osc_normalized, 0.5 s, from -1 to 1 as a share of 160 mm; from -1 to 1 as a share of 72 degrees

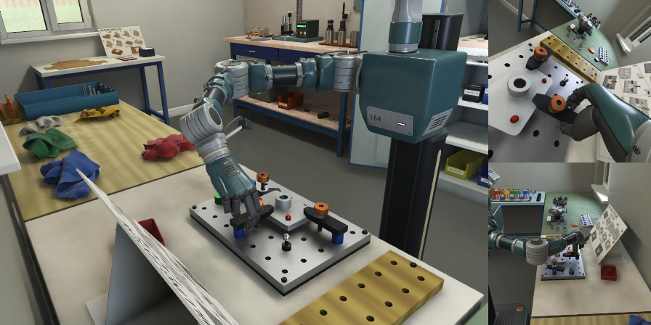R 566 -21 43, -6 0 -100, 2 100 0, 32, tips 14 24 124, 23 71 125, 6 71 125, -10 43 56, -22 42 51. Base. Camera 965 540 484, -54 -74 -41, -80 60 -4

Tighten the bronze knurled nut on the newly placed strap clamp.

[-0.137, 0.005, 0.142, -0.004, -0.049, 0.000, 0.15, 0.006, -0.002, 0.000, 0.006, 0.006, 0.000, 0.000, 0.000, 0.000, 0.001, -0.011, 0.055, 0.006, -0.009, 0.043, 0.000, 0.000, 0.000]
